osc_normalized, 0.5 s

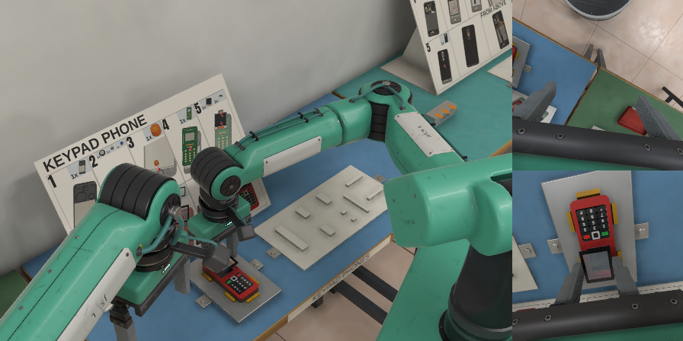R 517 -230 50, 0 -1 -100, 33 94 -1, 40. L 435 71 267, 0 0 -100, 0 100 0, 110. Camera 61 505 987, 35 -68 -64, -89 -46 0

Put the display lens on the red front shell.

[0.007, 0.023, -0.017, 0.000, 0.000, 0.000, 0.32, 0.000, 0.000, 0.000, 0.000, 0.000, 0.000, -1.00]
